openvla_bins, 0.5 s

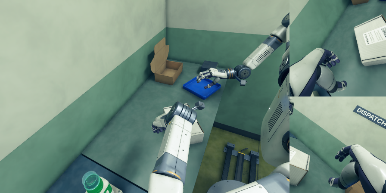R 345 -77 975, -65 56 52, -76 -52 -39, 56, tips 15 11 124, 24 82 125, 7 82 125, -10 40 66, -21 39 60. L 100 160 707, 13 79 60, 51 46 -73, 56, tips 15 -11 124, 21 -82 125, 4 -82 125, -13 -83 122, -28 -85 110. Base. Camera 1564, -9 -76 -64

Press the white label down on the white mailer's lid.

done
